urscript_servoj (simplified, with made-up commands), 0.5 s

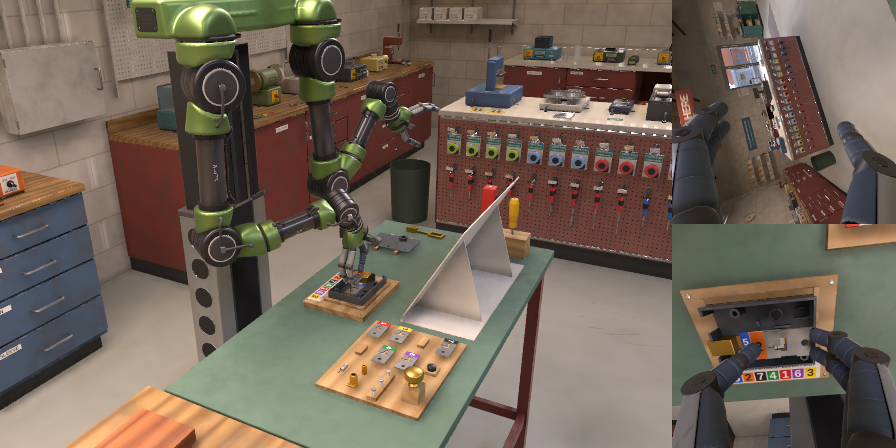R joints -57 -10 111 22 -67 145, 251 112 962, 0 -1 -100, 0 -100 1, 54, tips 0 -35 145, 12 36 147, -12 36 147. L joints 75 -1 142 0 -108 -23, 234 659 1267, 48 82 -32, -35 -15 -92, 120, tips 0 69 145, 12 -68 147, -12 -68 147. Torso joints 796. Base. Camera 1015 -1283 1760, -47 80 -38, 87 50 -3
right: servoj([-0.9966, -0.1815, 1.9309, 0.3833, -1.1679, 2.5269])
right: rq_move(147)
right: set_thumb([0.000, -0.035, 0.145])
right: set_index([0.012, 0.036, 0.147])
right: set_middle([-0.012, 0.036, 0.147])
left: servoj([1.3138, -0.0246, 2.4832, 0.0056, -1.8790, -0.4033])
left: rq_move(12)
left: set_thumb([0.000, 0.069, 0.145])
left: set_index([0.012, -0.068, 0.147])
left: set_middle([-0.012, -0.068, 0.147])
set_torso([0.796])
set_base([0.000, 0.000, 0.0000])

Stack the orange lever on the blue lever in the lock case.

right: servoj([-1.1100, -0.1250, 1.8082, 0.3292, -1.0598, 2.6159])
right: rq_move(176)
right: set_thumb([0.000, -0.018, 0.142])
right: set_index([0.012, 0.023, 0.145])
right: set_middle([-0.012, 0.023, 0.145])
left: servoj([1.3140, -0.0253, 2.4845, 0.0062, -1.8792, -0.4036])
set_base([0.000, 0.000, -0.0001])
